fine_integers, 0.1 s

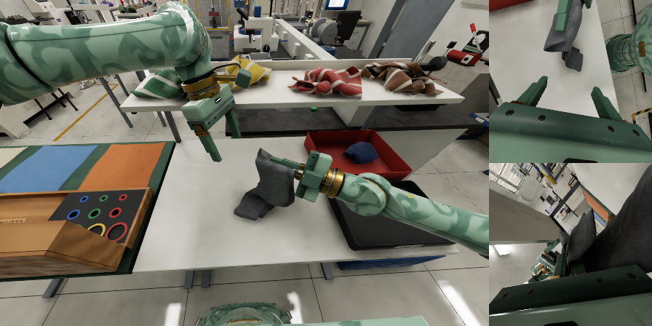R 449 -95 195, 50 86 -2, -48 26 -84, 5. L 473 24 243, -15 -27 -95, -87 48 0, 85. Base. Head -3 48. Camera 172 -4 506, 67 -3 -74, -5 -100 0
44914,-9507,19506,-13578,8380,418,516,47285,2380,24319,14530,-24645,2239,8462,0,0,0,-514,8362

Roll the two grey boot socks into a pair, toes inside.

45241,-9721,20688,-13157,8010,53,0,47277,2384,24323,14530,-24645,2239,8462,2,9,-1,-537,8376
